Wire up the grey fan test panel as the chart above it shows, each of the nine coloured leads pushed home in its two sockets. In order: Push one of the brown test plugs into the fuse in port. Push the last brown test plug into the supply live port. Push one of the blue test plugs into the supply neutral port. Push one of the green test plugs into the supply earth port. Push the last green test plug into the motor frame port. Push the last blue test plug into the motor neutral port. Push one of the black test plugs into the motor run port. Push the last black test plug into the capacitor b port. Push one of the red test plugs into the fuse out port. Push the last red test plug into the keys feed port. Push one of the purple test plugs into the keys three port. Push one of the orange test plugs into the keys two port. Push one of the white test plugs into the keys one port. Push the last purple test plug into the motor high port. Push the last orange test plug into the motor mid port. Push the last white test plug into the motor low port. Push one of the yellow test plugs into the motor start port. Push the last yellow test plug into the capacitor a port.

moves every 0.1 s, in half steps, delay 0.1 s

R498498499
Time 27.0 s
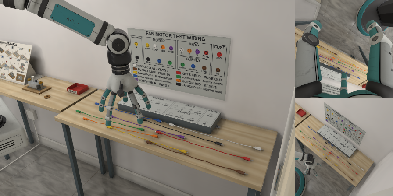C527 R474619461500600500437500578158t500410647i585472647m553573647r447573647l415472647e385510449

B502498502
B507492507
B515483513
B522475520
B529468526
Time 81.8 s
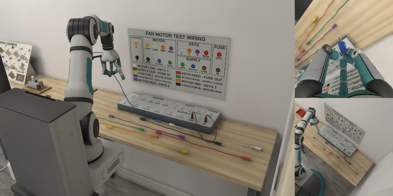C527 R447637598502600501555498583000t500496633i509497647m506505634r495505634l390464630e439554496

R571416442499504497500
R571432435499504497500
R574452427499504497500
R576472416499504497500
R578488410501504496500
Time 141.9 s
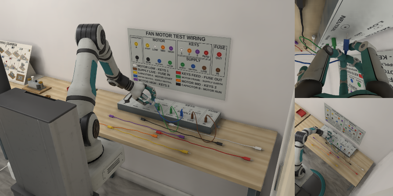C527 R501675586580559510547427550000t500496633i529492647m506504633r495505633l390464630e442564509

R493500495
R487502494
R487504494
R492506494
R496508495
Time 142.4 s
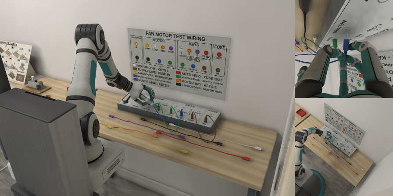C527 R499676585580559510547427550000t500496633i529492647m506504633r495505633l390464630e441564510

R499506497
R501504498
R501502498
hold
hold
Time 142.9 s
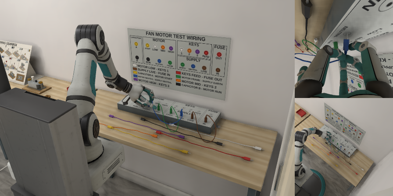C527 R499678585580559510547427550000t500496633i529492647m506504633r495505633l390464630e441565510

hold
R501500496
hold
hold
R494498501i500499499
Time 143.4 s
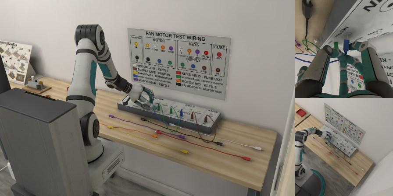C527 R499678585580559510547427550000t500496633i529492647m506504633r495505633l390464630e441565510

R489496505
R488496507i500498499
R488498507
R488498507i500499500
R489498505
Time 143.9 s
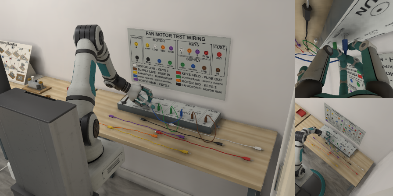C527 R496677587580559510547427550000t500496633i529490646m506504633r495505633l390464630e440566511

R494504501i500501500
R498508499
R501514496
R501518496
R501516496
